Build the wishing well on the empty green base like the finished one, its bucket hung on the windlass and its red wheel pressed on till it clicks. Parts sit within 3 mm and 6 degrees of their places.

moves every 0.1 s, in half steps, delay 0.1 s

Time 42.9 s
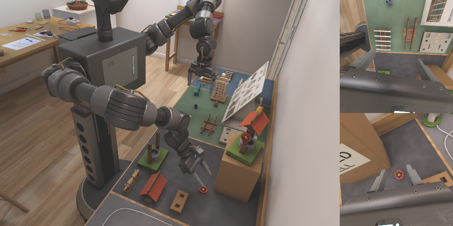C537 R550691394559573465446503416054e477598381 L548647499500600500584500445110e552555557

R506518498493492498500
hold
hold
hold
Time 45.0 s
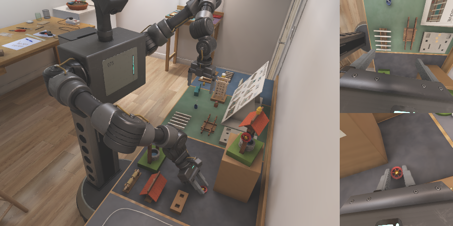C537 R550705394562571466451501413032e476616378 L548647499500600500584500445110e552555557

R500500500500500500490
R500496500
R500480500504502499500
R501460502510506499500
R499442503522510497500
R497432505531512499500
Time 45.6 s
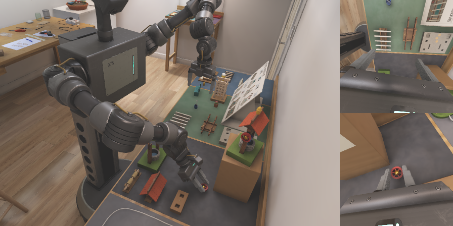C537 R550700395561572468449505414032e475613377 L548647499500600500584500445110e552555557

R494428502537514499500
R488432502537514499500e458454467
R479442500537516499500e456466466
R473448500538516501500e451472465
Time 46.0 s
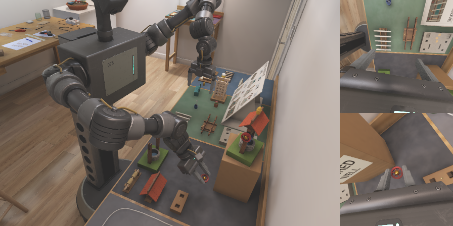C537 R548685395560578482440528425032e465603369 L548647499500600500584500445110e552555557

R461460497537516503500
R453468492537516503500
R443480491537516505500
R436488489537516505500
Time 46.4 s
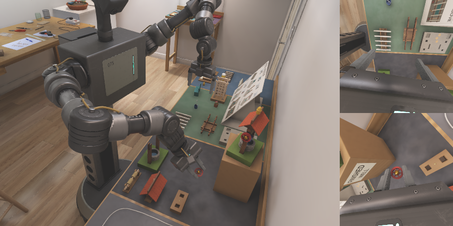C537 R539679394557582496432544442032e453601361 L548647499500600500584500445110e552555558

R427494487536518508500
R422498487536518508500
R421500487537516510500
R421502487537516510500
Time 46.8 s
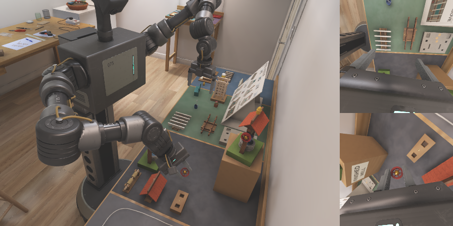C537 R526678392553584508424552460032e441603354 L548647499500600500584500445110e552555558

R420500485535518510500e411506476
R420500485533518513500
R421500487533516513500
R419500488534516515500
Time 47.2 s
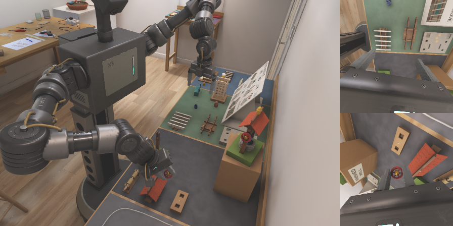C537 R508678388548584524416553485032e419606348 L548647499500600500584500445110e551555558

R418500486533518517500
R417500484533518519500
R420500485533516519500
R420500485531516520500
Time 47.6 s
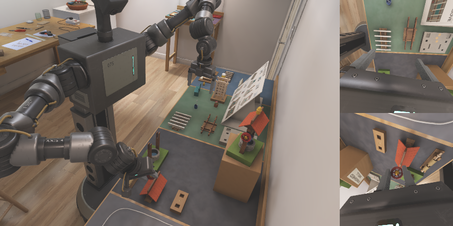C537 R494678386543583536411545505032e406608347 L548647499500600500584500445110e552555558

R422500487529516520500
R425502488532516521500
R431508488532516521500
R438516490530514522500
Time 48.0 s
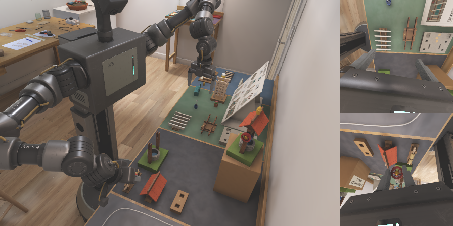C537 R478678383537579549407529523032e392610348 L548647499500600500584500445110e551555558

R450528493528514523500
R459536496528514523500
R474538496524512522500e508512498
R485536498518510517500e514508498
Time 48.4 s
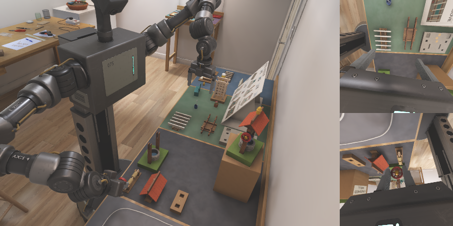C537 R468684382531573561407508537032e386613349 L548647499500600500584500445110e551555558

R494524500509506510500e511504501
hold
R501500502500500500500
hold
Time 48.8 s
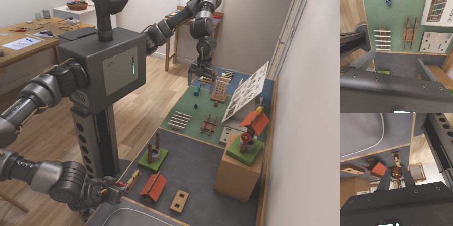C537 R467688382528571565408500540032e388614349 L548647499500600500584500445110e552555557

hold
R501522502
R502546506502500499500
R500566508
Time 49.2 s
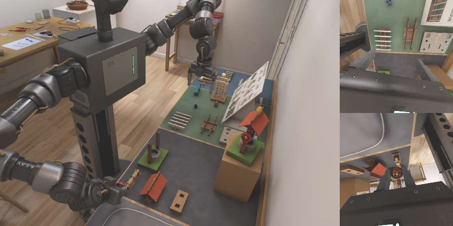C537 R467690382528571565408500540032e388615349 L548647499500600500584500445110e552555557

R500566508
R502550514
R506530519500500500500
R508512520
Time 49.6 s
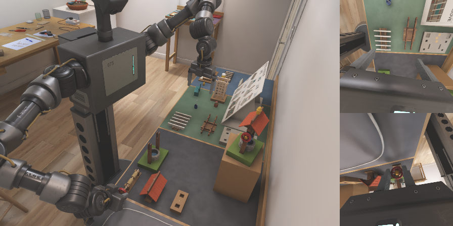C537 R468702384528570565408500540032e392620348 L548647498500600500584500445110e552555557

R508504518
R507500515
R507500515
hold
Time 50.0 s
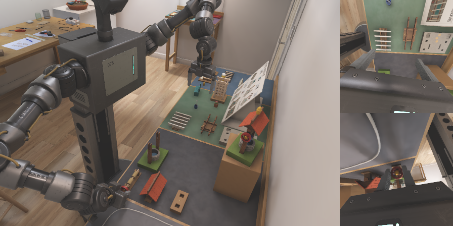C537 R469703388528570565408500540032e394621348 L548647499500600500584500445110e552555557

R502498506
hold
hold
R502498506502500499515
hold
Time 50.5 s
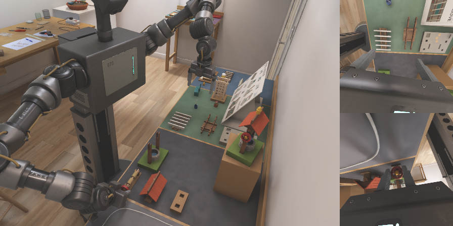C537 R469703388528570565408500540032e394621348 L548647498500600500584500445110e552555557

hold
hold
hold
hold
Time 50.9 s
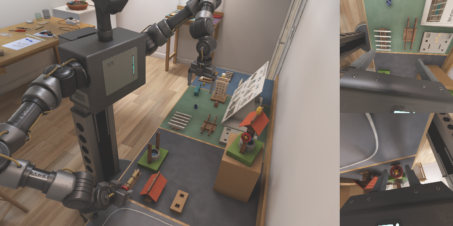C537 R470702389528570566408500540047e394621348 L548647499500600500584500445110e552555557

R498500492
R492500482
R491500478
hold
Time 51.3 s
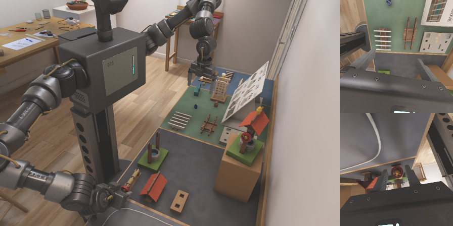C537 R469703386528570566408500540047e393621348 L548647499500600500584500445110e552555557

hold
hold
R500500500500500500471
hold
hold
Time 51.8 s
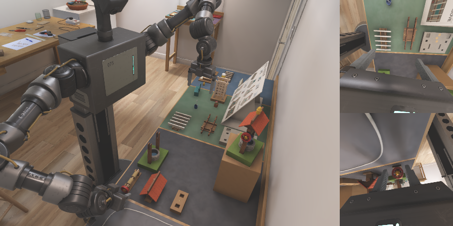C537 R468703385528570566408500540046e393621348 L548647499500600500584500445110e552555557

hold
hold
hold
R501498504
R503500510
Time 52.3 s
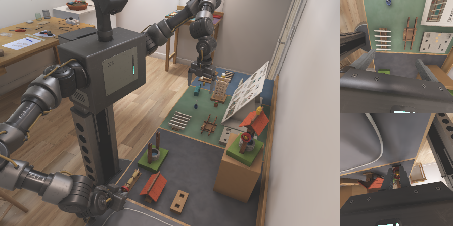C537 R468703385528570566408500540018e393621348 L548647499500600500584500445110e552555557

R504500513
R506500513
R506498513499498498500
R507498517e506494500
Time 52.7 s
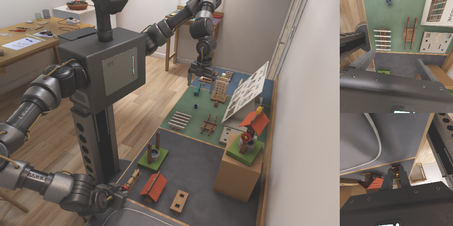C537 R469703387529570566408500540018e393621348 L548647498500600500584500445110e552555557

R508498520
R510498524
R510498526 L502500506
hold
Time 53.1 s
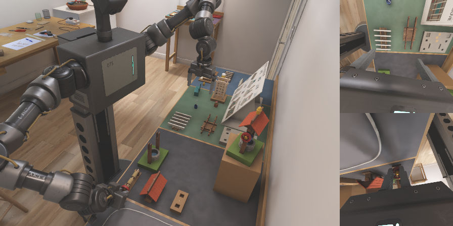C537 R469703387529570565409500541018e393620348 L547647498500600500584500445110e552555557

R510498526
hold
hold
R508498518
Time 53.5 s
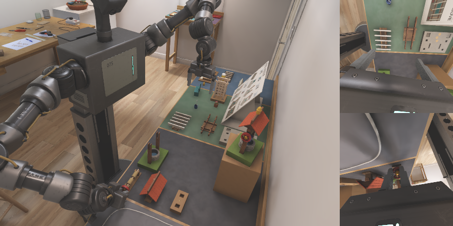C537 R469703387529571564409500541018e393620348 L547647498500600500584500445110e552555558

R503498510
R501498502
R496498495
R496500493 L500500500
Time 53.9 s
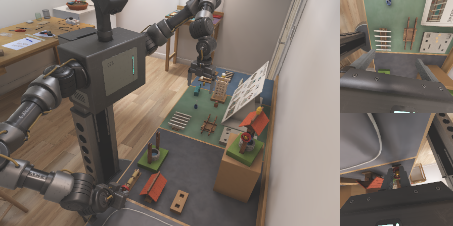C537 R469702387528570565408500540018e394620348 L548647499500600500584500445110e552555558

R496502495500500500529
hold
hold
R500498500
